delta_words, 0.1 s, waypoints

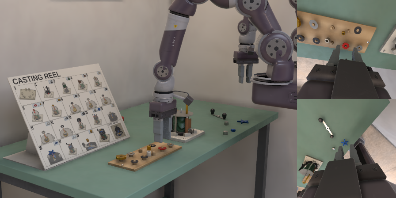R 414 326 1926, 0 100 -1, 98 0 19, 23. L 52 441 1460, 0 100 -1, 57 0 82, 40. Base. Camera 1348, 0 21 98, 100 -1 0

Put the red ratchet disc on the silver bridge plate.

R right 0 L near 1 tipaway 0 B500500500
